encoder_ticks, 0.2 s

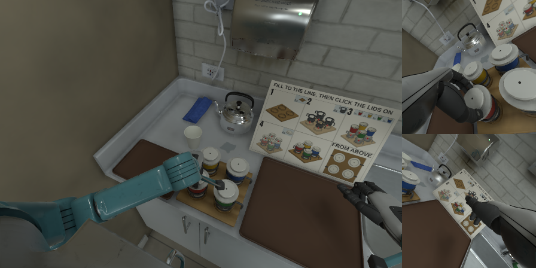R joints 47 69 -78 133 8 -55 75, 407 -228 203, 25 5 -97, 94 20 26, 0, tips 65 95 80, 23 80 105, 4 84 111. L joints 10 27 -39 121 -6 -91 63, 389 186 119, 2 -2 -100, -94 -34 -1, 50, tips 15 -14 124, 23 -79 125, 7 -79 125. Torso joints 519. Base. Head 25 47. Camera 90 33 676, 62 29 -73, 42 -91 0
2585,2828,1160,3561,2138,1419,2898,0,65,95,80,23,80,105,4,84,111,2165,2360,1605,3420,1982,1013,2768,50,15,-14,124,23,-79,125,7,-79,125,519,0,0,2048,2331,2583

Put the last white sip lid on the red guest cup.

2587,2825,1160,3558,2142,1419,2895,0,65,95,80,23,80,105,4,84,111,2158,2359,1601,3401,1977,1030,2772,35,17,-25,123,24,-75,125,7,-74,124,518,0,0,2048,2331,2583
